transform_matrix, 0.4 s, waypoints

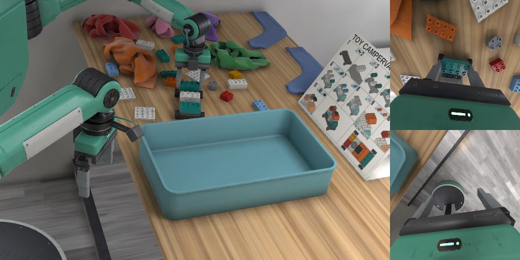R 504 -205 227, 0 0 -100, 0 -100 0, 110. L 512 529 51, 0 -1 -100, 95 31 0, 63. Base. Camera 890 -1080 1025, -17 80 -57, 96 27 10
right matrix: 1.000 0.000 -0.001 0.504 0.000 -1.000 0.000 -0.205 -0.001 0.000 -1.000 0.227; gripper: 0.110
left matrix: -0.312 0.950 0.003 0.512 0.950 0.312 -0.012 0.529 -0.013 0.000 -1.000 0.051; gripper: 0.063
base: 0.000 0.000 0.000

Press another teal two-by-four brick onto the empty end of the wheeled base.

right matrix: 1.000 0.000 -0.001 0.505 0.000 -1.000 0.000 -0.206 -0.001 0.000 -1.000 0.226
left matrix: -0.311 0.950 -0.003 0.512 0.950 0.311 -0.013 0.529 -0.011 -0.007 -1.000 0.035; gripper: 0.053
